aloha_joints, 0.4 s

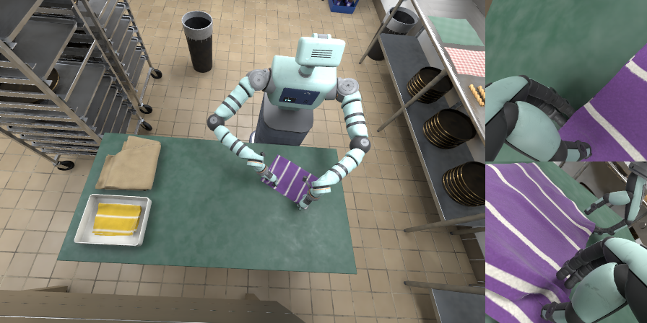R joints 60 52 -58 100 92 -54 6, 517 -91 20, -1 9 -100, 48 88 7, 30, tips 12 17 105, 18 61 106, 3 60 105. L joints 86 33 -76 62 101 -77 41, 614 83 28, -32 16 -93, -82 45 36, 31, tips 13 -17 105, 19 -61 106, 3 -61 106. Torso joints 203. Base. Camera 955 -280 1147, -43 2 -90, -9 99 7
[1.498, 0.582, -1.320, 1.090, 1.771, -1.339, 0.720, 0.38, 0.013, -0.017, 0.105, 0.019, -0.061, 0.106, 0.003, -0.061, 0.106, 1.052, 0.915, -1.008, 1.741, 1.605, -0.938, 0.109, 0.37, 0.012, 0.017, 0.105, 0.018, 0.061, 0.106, 0.003, 0.060, 0.105, 0.203, 0.000, 0.000, 0.000]

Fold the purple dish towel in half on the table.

[1.503, 0.561, -1.315, 1.048, 1.776, -1.341, 0.699, 0.50, 0.013, -0.013, 0.105, 0.018, -0.066, 0.106, 0.003, -0.065, 0.105, 1.042, 0.931, -1.005, 1.755, 1.609, -0.935, 0.103, 0.51, 0.013, 0.012, 0.104, 0.017, 0.066, 0.105, 0.003, 0.066, 0.105, 0.203, 0.000, 0.000, 0.000]
